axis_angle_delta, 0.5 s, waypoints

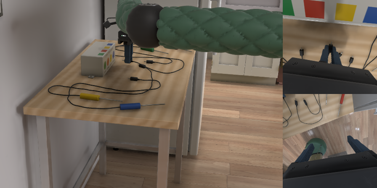R 580 -504 286, 0 0 -100, 0 -100 0, 110. L 824 -271 43, 0 0 -100, -2 -100 0, 11. Camera 306 1262 562, 27 -89 -38, -95 -30 2

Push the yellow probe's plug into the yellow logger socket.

right position: 0.0 0.0 0.0
left position: 4.1 -1.0 0.2; rotation: -0.01 -0.05 1.00 8.1; gripper: 0.0
